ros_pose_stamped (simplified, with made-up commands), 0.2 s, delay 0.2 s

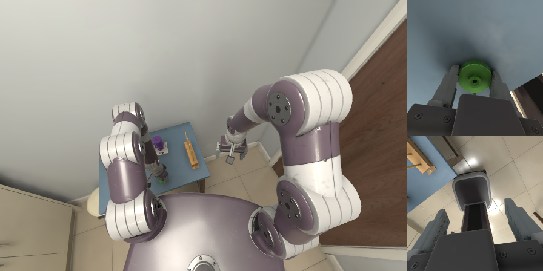R 341 -79 290, 0 0 -100, 0 -100 0, 94. L 302 273 14, 0 -1 -100, -45 -89 1, 52. Base. Camera 13 7 920, 56 5 -83, 9 -100 0
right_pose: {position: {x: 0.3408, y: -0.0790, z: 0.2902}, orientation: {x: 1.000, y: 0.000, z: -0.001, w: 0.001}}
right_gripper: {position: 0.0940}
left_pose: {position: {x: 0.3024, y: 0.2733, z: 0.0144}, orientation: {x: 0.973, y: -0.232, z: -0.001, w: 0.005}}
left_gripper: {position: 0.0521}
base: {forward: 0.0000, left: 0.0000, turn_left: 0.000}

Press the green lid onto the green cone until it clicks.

right_pose: {position: {x: 0.3411, y: -0.0789, z: 0.2904}, orientation: {x: 1.000, y: 0.000, z: -0.001, w: 0.001}}
left_pose: {position: {x: 0.3078, y: 0.2801, z: 0.0355}, orientation: {x: 0.973, y: -0.232, z: 0.001, w: 0.004}}
left_gripper: {position: 0.0402}
base: {forward: 0.0001, left: -0.0001, turn_left: 0.000}
